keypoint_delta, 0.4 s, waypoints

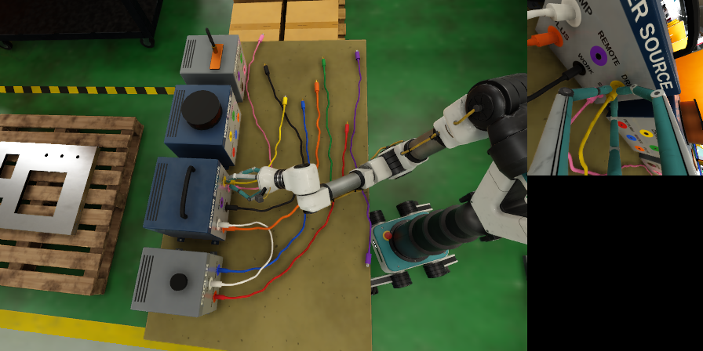R -229 965 309, -85 50 15, -12 -46 88, 12, tips 0 -13 197, 6 5 197, -15 6 199. Base. Camera 1089, -11 94 32, 99 12 0

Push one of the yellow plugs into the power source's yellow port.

R494501500499493510502505489t499511497i495495498m517491493 B500500500
